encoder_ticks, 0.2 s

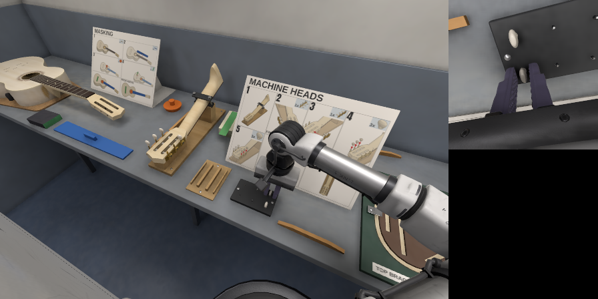R joints 53 90 -91 126 -91 89 -107, 623 67 876, 0 0 -100, -1 100 0, 17. Torso joints 624. Camera 243 36 1418, 63 31 -71, 45 -90 0
2655,3070,1016,3484,1018,3064,826,17,624

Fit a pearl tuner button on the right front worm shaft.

2655,3070,1016,3484,1018,3064,826,0,624
